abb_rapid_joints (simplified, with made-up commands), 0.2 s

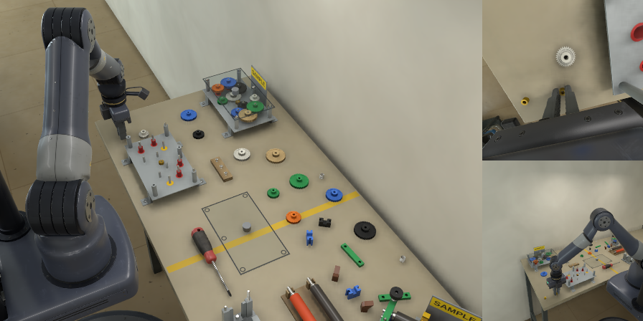R joints -64 57 77 0 47 64, 283 459 835, 0 -1 -100, 1 -100 1, 12. Torso joints 534. Base. Camera 78 -800 1907, 31 65 -70, 90 -44 -1
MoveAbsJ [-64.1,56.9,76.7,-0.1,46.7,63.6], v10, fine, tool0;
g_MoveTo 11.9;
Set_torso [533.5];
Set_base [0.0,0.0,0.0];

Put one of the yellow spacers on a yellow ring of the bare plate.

MoveAbsJ [-64.0,55.2,77.1,-0.1,48.2,63.5], v80, fine, tool0;
g_MoveTo 0.0;
Set_base [0.0,0.2,0.0];
